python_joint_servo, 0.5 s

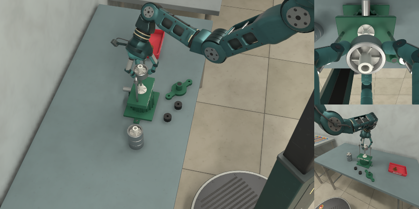R joints -19 34 65 40 -93 101, 523 226 220, 0 0 -100, 21 -98 0, 53, tips 0 -35 152, 29 17 152, -31 18 152. Torso joints 833. Base. Camera -369 773 1363, 50 -35 -79, -57 -82 0
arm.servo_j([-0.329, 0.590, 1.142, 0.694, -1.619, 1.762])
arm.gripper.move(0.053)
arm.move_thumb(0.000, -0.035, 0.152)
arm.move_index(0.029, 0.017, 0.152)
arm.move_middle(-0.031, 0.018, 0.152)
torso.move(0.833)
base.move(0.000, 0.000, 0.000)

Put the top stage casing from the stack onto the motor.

arm.servo_j([-0.329, 0.623, 0.823, 0.706, -1.398, 1.576])
arm.gripper.move(0.038)
arm.move_thumb(0.000, -0.013, 0.144)
arm.move_index(0.004, 0.004, 0.141)
arm.move_middle(-0.004, 0.000, 0.139)
